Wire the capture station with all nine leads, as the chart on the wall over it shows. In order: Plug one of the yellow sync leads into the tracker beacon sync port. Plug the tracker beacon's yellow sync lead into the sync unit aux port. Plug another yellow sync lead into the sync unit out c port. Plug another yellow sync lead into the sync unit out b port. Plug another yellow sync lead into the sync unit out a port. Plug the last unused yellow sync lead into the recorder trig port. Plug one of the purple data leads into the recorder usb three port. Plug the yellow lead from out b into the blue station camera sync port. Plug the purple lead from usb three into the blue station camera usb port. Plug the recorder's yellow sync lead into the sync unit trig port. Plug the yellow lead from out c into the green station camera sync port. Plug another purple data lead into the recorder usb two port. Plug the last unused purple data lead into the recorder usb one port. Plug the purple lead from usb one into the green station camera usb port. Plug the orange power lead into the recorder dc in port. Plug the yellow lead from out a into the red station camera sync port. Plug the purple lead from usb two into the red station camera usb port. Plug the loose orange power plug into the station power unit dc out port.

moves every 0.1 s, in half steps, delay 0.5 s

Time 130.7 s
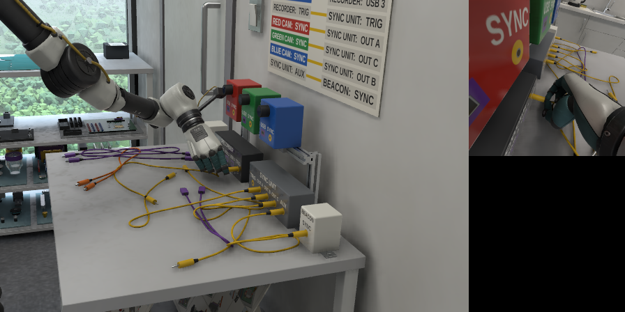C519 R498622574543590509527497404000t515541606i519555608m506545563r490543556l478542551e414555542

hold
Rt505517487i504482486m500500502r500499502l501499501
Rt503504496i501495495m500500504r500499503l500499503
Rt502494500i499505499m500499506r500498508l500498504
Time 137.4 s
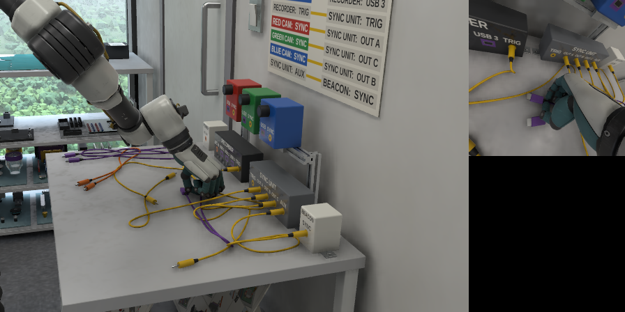C519 R485628548491598516598512481000t518536606i519556607m506543574r490540566l479540559e430534485

R497496500m500500497l500500497
R497490500t500505498m500500497r500500497
R497484500i501496499m500500497l500501498
R497478503t501506497i501495498m500500497r500501498l500501498
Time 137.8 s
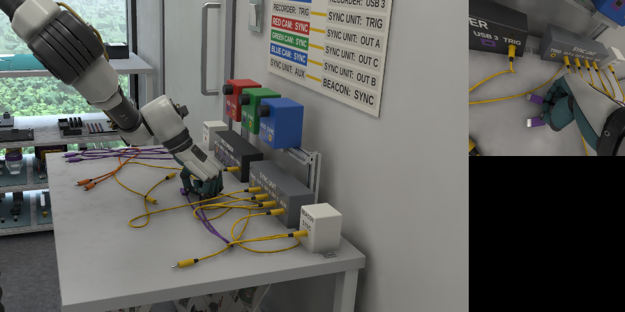C519 R485628548491598516598512481000t518536606i519553607m506543574r490540566l479540559e430534485

R499476501t501505498i501496498m500500497r500500497l500501498
R499476501m500500497r500500497l500501498
R499480501m500500497r500500497l500501498
Rm500500497l500501498
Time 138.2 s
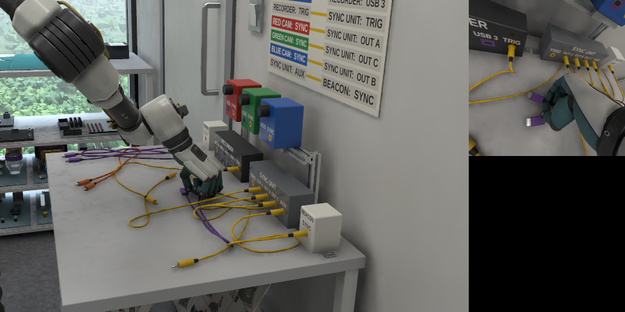C519 R485627548491598516597512481000t518537606i519553607m507544569r490540562l479540556e431532484

hold
Rm500501498r499501499l500500499
hold
hold
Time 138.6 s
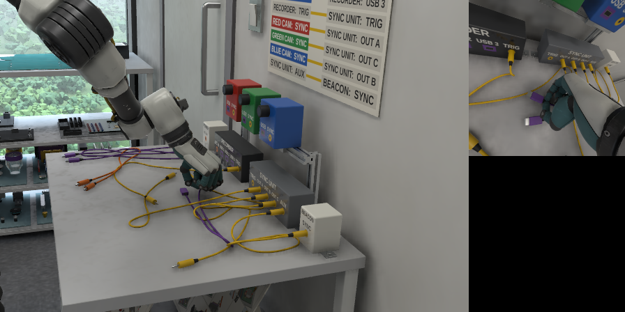C519 R485623548491598516597512481000t518537606i519553607m507544566r491540559l478541553e434527484

Rr500501499l500500499
hold
R499498501
Rr500501499
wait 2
R497484511500510497500t500506497i500495497
R498472523501520496500i501494497
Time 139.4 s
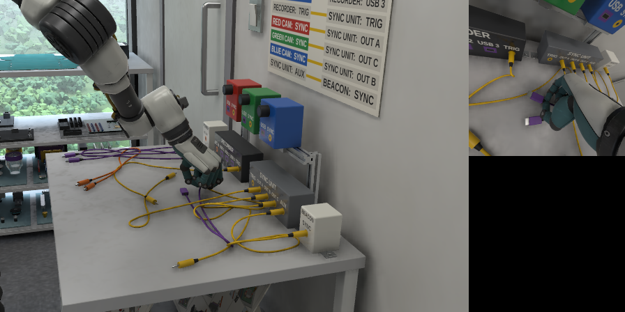C519 R485623548491598516597512481000t518537606i519553607m507545563r490542556l478542551e436525485

R498454534503530491500
R495446540504540487500t501507497
R491436544507552484500t501508496i501493496
R488436547509560481500t501509495i501492495
R488448550512564481500t501511494i501490494
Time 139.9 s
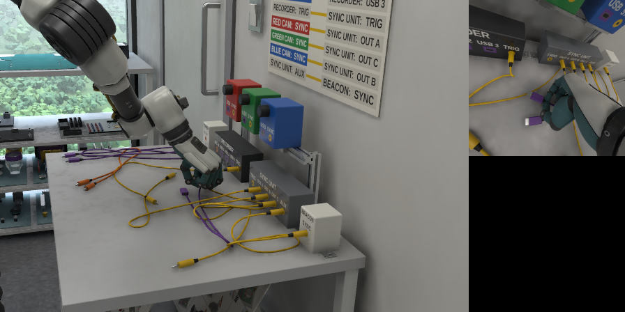C519 R485622549492598517597511477000t518537606i519553607m507545563r490543556l478542551e436526486

R487468554517566483500t501512493i501489493
R490500560518564484500t502513492i501488492
R493532562518562484500t502515491i501487491
R494562564517556485500
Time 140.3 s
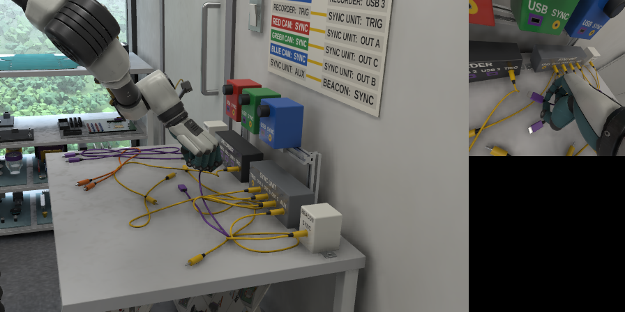C519 R485611557507598521587505450000t518537606i520553608m507545563r490543556l478542551e435531490

R496578560514550486500
R503574549510532490500
R512560536506518494500
R526538522
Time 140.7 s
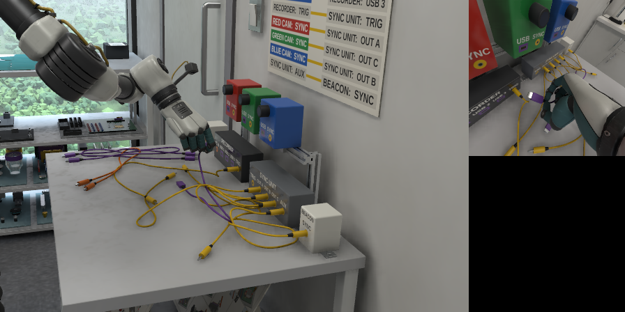C519 R484606566525594524561503421000t517538606i520553608m507545563r490543556l478542551e426548501

R529520513
R520506505
hold
hold
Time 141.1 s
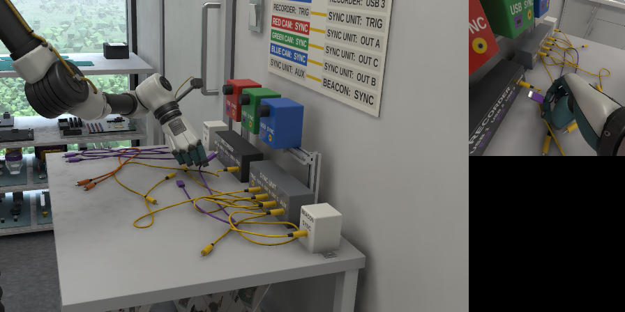C519 R484620578541589521532508406000t517538606i520553608m507545563r490543556l478542551e411561527

hold
hold
hold
R499498499
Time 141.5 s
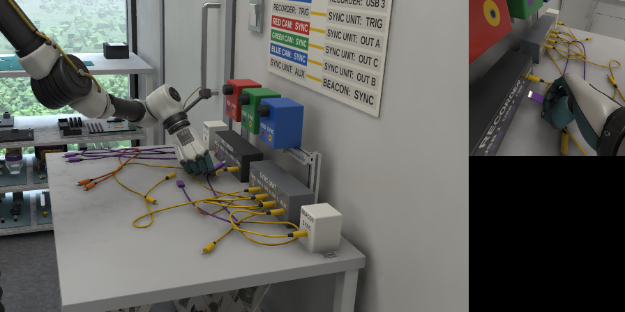C519 R490626581542588521530508405000t517538606i520553608m507545563r490543556l478542551e410559538

hold
hold
hold
R499502501503508503500
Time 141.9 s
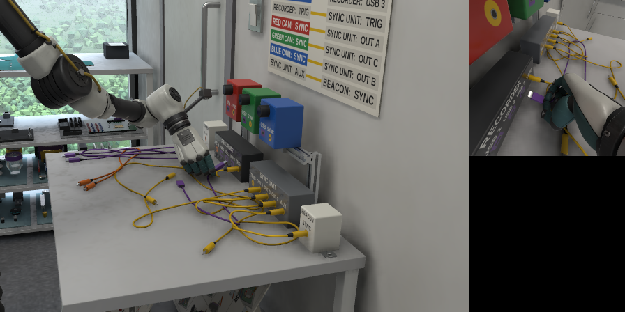C519 R490626581542588521530508405000t517538606i520553608m507545563r490543556l478542551e410559537

R500506506507516504500
R503504508507514504500
R504500507
hold
R501496501
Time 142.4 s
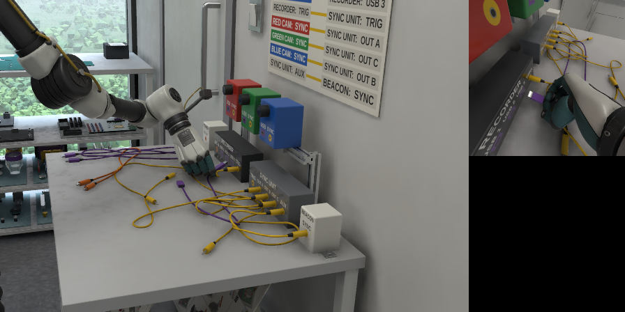C519 R490626581542588521529509405000t517538606i520553608m507545563r490543556l478542551e410559538

hold
hold
hold
R504496504499498499500
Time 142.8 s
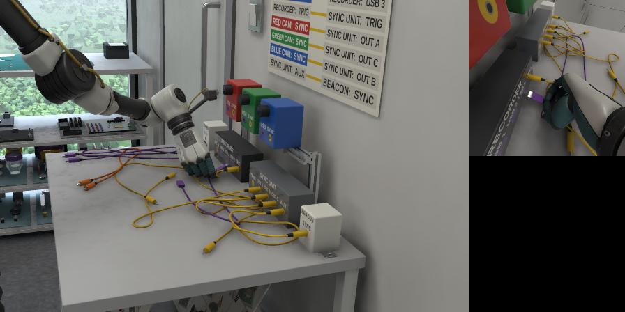C519 R490627582542588521522512403000t517538606i520553608m507545563r490543556l478542551e411558542

R507496504499496499500
R509496505
R510496507
R510494507
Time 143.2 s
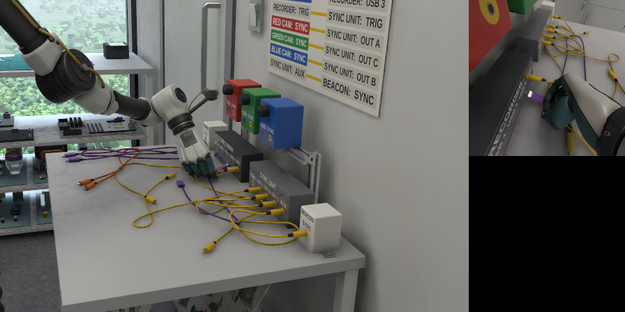C519 R491627582542588521522513403000t517538606i520553608m507545563r490543556l478542551e411557542

R510494507
R509490505
R506484506
R504482504
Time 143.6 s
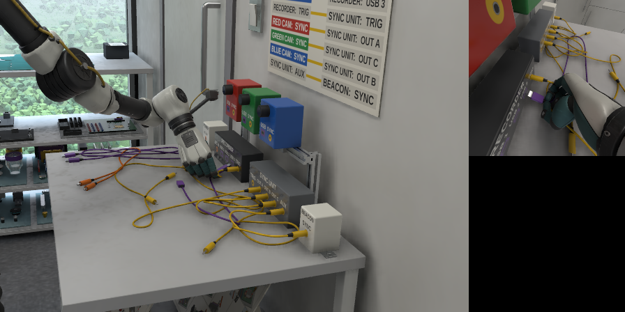C519 R492627582542588521523512403000t517538606i519553608m507545563r490543556l478542551e411557543

R502480504
R502478504
R502478504
R503480503
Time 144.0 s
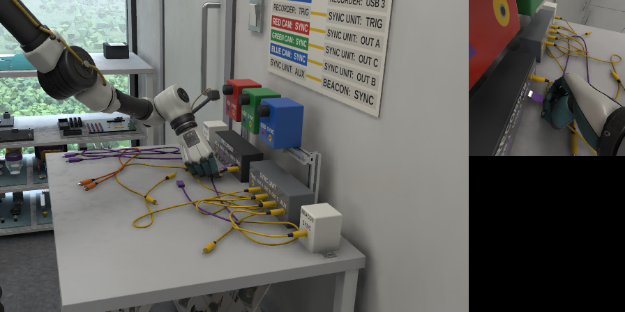C519 R492627583542588521523512403000t516538606i519553608m507545563r490543556l478542551e412556544

R502482504
R502482504
R502482507
R502484507
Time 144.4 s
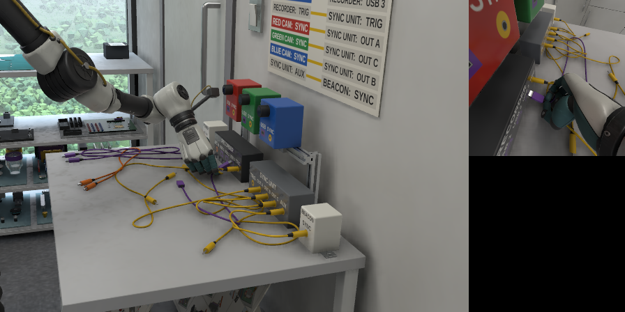C519 R492624582542588521523512403000t516538606i519553608m507545563r490543556l478542551e412557542

R502488507
hold
hold
hold
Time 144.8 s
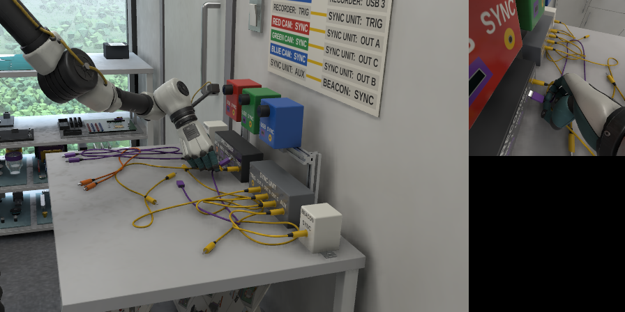C519 R492622583542588521523512403000t517538606i519553608m507545563r490543556l478542551e413557541

R496496499
R493496496
R491496495
R489496495
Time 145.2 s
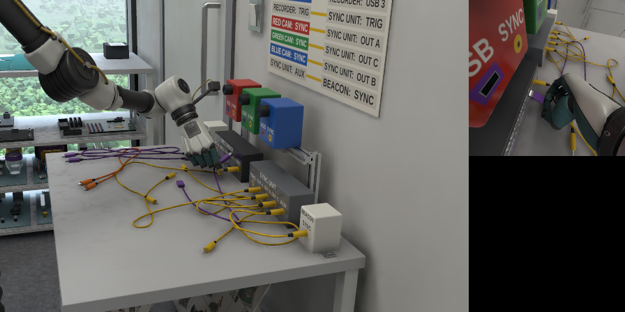C519 R493621584542588521524512404000t516539606i520553608m507545563r490543556l478542551e413556541

R489496495
R489498495
R494498497t503512493i502488492r500501500
R499496501t502508496i501491495
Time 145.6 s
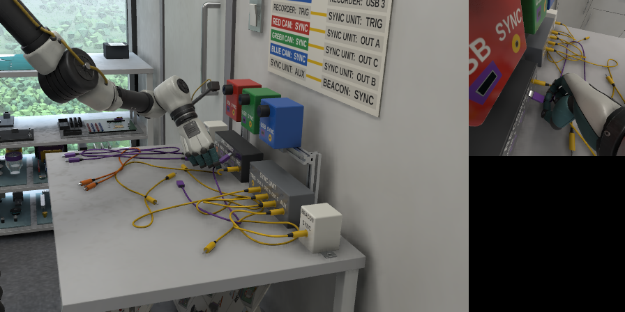C519 R492621583542588521524512404000t516539606i520553608m507545563r490543556l478542551e413557540

Rt502506497i501493496
hold
hold
hold
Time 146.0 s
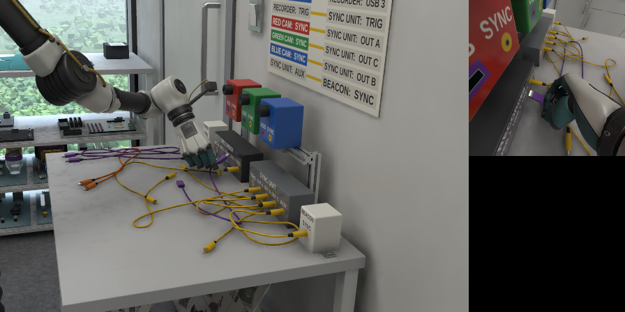C519 R491621582542588521524512404000t516539606i520553608m507545563r490543556l478542551e413558538

R497504497
R496512496499500499500
R494518497499502499500
R494518497497502500500
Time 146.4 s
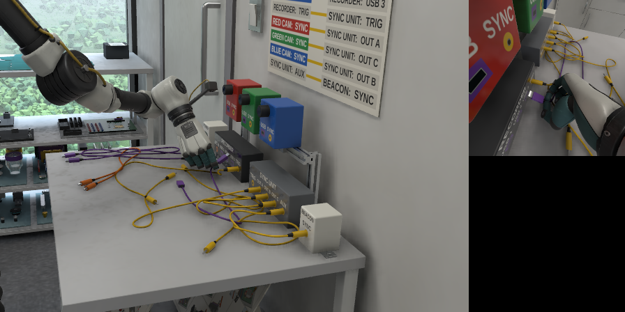C519 R491621583542588521524512404000t517538606i519553608m507545563r490543556l478542551e413558539

R496518499497502500500
R496516499499502499500
R500510500
R503504500t502507496i501492496
